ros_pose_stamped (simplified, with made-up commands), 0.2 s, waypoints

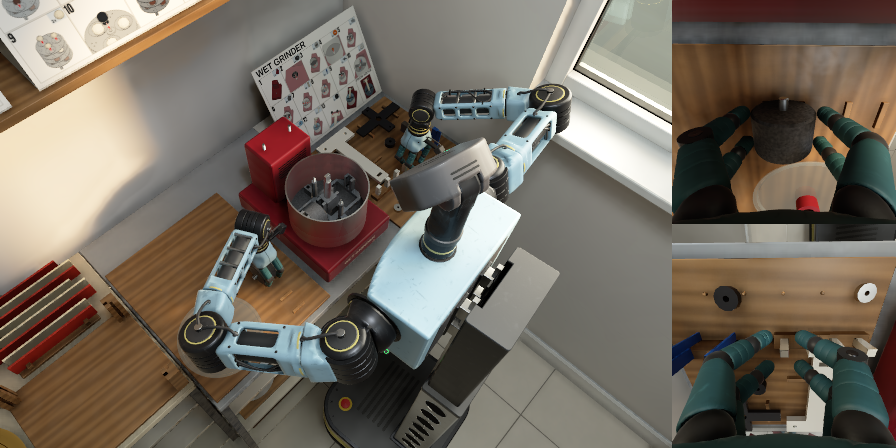R 336 -416 93, 0 0 -100, 9 100 0, 22, tips 19 -19 132, 19 19 131, -19 19 131, -19 -19 131. L 447 108 55, 0 0 -100, -100 9 0, 68, tips 19 41 131, 19 -43 131, -19 -42 131, -19 42 131. Base. Camera -90 482 1311, 32 -41 -85, -78 -63 1
right_pose: {position: {x: 0.3363, y: -0.4162, z: 0.0929}, orientation: {x: -0.045, y: -0.999, z: 0.002, w: 0.001}}
right_gripper: {position: 0.0222}
right_thumb: {thumb_x: 0.0189, thumb_y: -0.0193, thumb_z: 0.1316}
right_index: {index_x: 0.0186, index_y: 0.0191, index_z: 0.1311}
right_middle: {middle_x: -0.0186, middle_y: 0.0190, middle_z: 0.1311}
right_ring: {ring_x: -0.0186, ring_y: -0.0189, ring_z: 0.1310}
left_pose: {position: {x: 0.4471, y: 0.1085, z: 0.0554}, orientation: {x: 0.674, y: -0.738, z: 0.003, w: 0.000}}
left_gripper: {position: 0.0679}
left_thumb: {thumb_x: 0.0188, thumb_y: 0.0414, thumb_z: 0.1311}
left_index: {index_x: 0.0186, index_y: -0.0427, index_z: 0.1314}
left_middle: {middle_x: -0.0186, middle_y: -0.0419, middle_z: 0.1312}
left_ring: {ring_x: -0.0186, ring_y: 0.0416, ring_z: 0.1312}
base: {forward: 0.0000, left: 0.0000, turn_left: 0.000}

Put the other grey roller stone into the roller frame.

right_gripper: {position: 0.0225}
right_index: {index_x: 0.0186, index_y: 0.0193, index_z: 0.1310}
right_middle: {middle_x: -0.0186, middle_y: 0.0192, middle_z: 0.1310}
right_ring: {ring_x: -0.0186, ring_y: -0.0191, ring_z: 0.1310}
left_pose: {position: {x: 0.4471, y: 0.1086, z: 0.0554}, orientation: {x: 0.674, y: -0.738, z: 0.003, w: 0.000}}
left_gripper: {position: 0.0312}
left_thumb: {thumb_x: 0.0188, thumb_y: 0.0233, thumb_z: 0.1286}
left_index: {index_x: 0.0186, index_y: -0.0168, index_z: 0.1269}
left_middle: {middle_x: -0.0186, middle_y: -0.0154, middle_z: 0.1267}
left_ring: {ring_x: -0.0186, ring_y: 0.0153, ring_z: 0.1268}
